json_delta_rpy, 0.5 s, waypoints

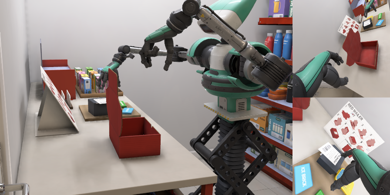R 506 -415 1037, 0 0 -100, 92 39 0, 96, tips 15 -12 123, 23 102 125, 6 106 126, -10 40 66, -22 39 59. L 470 355 1246, 5 -6 -100, -70 71 -8, 50, tips 15 -14 124, 24 -79 125, 6 -80 125, -10 -40 66, -22 -39 60. Base. Camera 789 1403 1379, -25 -94 -22, -97 26 1

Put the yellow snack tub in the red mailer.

{"right": {"position": {"x": 46.1, "y": -125.8, "z": -52.8}, "rotation": {"roll": 0.0, "pitch": -0.6, "yaw": -20.7}, "thumb": {"thumb_x": -0.1, "thumb_y": -0.6, "thumb_z": 0.4}, "index": {"index_x": 0.2, "index_y": 3.9, "index_z": -1.6}, "middle": {"middle_x": -0.1, "middle_y": 0.3, "middle_z": 0.0}, "ring": {"ring_x": 0.0, "ring_y": -0.1, "ring_z": 0.1}, "little": {"little_x": 0.1, "little_y": 0.0, "little_z": 0.2}}, "left": {"position": {"x": 0.1, "y": 0.1, "z": -0.1}, "grip": 0.51, "thumb": {"thumb_x": 0.1, "thumb_y": -0.1, "thumb_z": 0.0}, "middle": {"middle_x": -0.1, "middle_y": 0.6, "middle_z": 0.0}, "ring": {"ring_x": -0.1, "ring_y": 0.0, "ring_z": 0.0}, "little": {"little_x": 0.2, "little_y": 0.0, "little_z": 0.2}}, "base": {"forward": 0.0, "left": 0.1, "turn_left": 0.0}}
